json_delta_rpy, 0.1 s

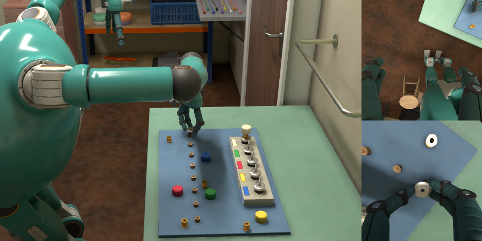R 507 -44 47, 0 -1 -100, -27 96 -1, 24, tips 0 -21 145, 12 20 146, -12 20 146. L 323 207 313, 0 0 -100, 0 -100 0, 126, tips 0 75 145, 12 -74 147, -12 -74 147. Base. Camera -6 -1393 880, 29 82 -49, 94 -33 0

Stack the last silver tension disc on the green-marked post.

{"right": {"position": {"x": 8.6, "y": -14.3, "z": 7.7}, "rotation": {"roll": 0.0, "pitch": 0.0, "yaw": 1.3}, "grip": 0.08, "middle": {"middle_x": 0.0, "middle_y": -1.2, "middle_z": 0.0}}}
